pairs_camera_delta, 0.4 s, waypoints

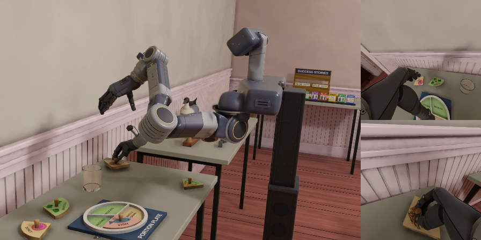R -336 205 2023, -54 83 -14, -54 -22 81, 10, tips 15 32 125, 25 57 126, 6 57 125, -10 40 59, -21 39 53. L -229 -44 1412, -16 84 51, 94 -3 34, 96, tips 15 12 123, 21 -106 124, 4 -106 125, -13 -107 122, -28 -104 102. Base. Camera 716, 5 -97 -22

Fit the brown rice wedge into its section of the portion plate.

R: position x=+3 y=-38 z=-8 rotation rx=-0.3 ry=+0.1 rz=-0.6 grip=-10 thumb thumb_x=+2 thumb_y=+12 thumb_z=-4 index index_x=-2 index_y=-7 index_z=-2 middle middle_x=+0 middle_y=-4 middle_z=-2 ring ring_x=+0 ring_y=+1 ring_z=-2 little little_x=+0 little_y=+0 little_z=-1 | L: position x=+0 y=+0 z=-1 | base forward=+0 left=+0 turn_left=+0.0
